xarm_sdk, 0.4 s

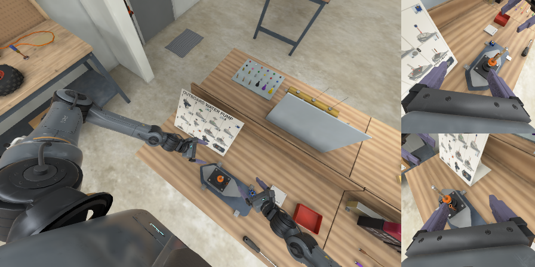R 366 -151 243, 38 66 -64, 87 -50 0, 94. L 368 127 243, 38 -66 -64, -87 -50 0, 94. Base. Head 36 69. Camera 205 33 1011, 29 21 -93, 59 -81 0
right.set_servo_cartesian([365.7, -150.6, 242.5, -179.7, -49.8, 59.8])
right.set_gripper_position(850)
left.set_servo_cartesian([367.9, 126.9, 243.3, -179.9, -49.9, -60.3])
left.set_gripper_position(850)
base.move(0.0, 0.0, 0.0)
head.move(35.9, 68.7)

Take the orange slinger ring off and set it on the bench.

right.set_servo_cartesian([365.5, -150.5, 202.9, -179.7, -49.8, 59.8])
left.set_servo_cartesian([367.4, 126.6, 203.6, -180.0, -49.9, -60.3])
base.move(-0.1, 0.1, 0.0)
